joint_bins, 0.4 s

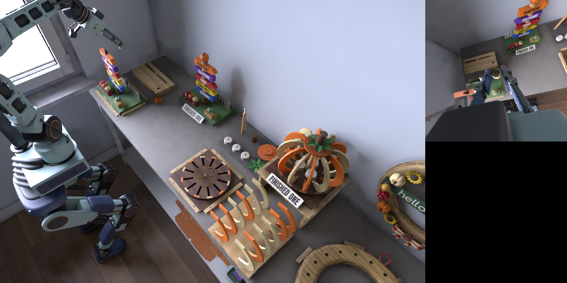R joints -49 -16 -21 108 -24 58 35, 460 109 389, 56 1 -83, 0 -100 0, 28. Torso joints 222. Base. Camera 95 -972 1053, 39 49 -78, 77 -63 -1

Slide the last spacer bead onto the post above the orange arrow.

125 147 164 133 116 123 179 31 128 128 128 128
